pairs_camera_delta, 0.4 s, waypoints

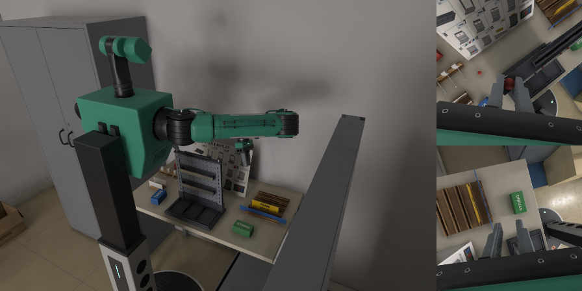R 149 96 1491, 16 98 10, -57 17 -80, 22. L -235 14 1629, 49 70 52, 26 45 -85, 17. Base. Camera 1149, -4 -88 -48

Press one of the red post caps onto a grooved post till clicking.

R: position x=+0 y=-1 z=-1 rotation rx=+0.0 ry=+0.0 rz=-0.1 | L: position x=+0 y=-1 z=-1 rotation rx=-0.1 ry=-0.2 rz=+0.2 grip=-17 | base forward=+0 left=+0 turn_left=+0.0
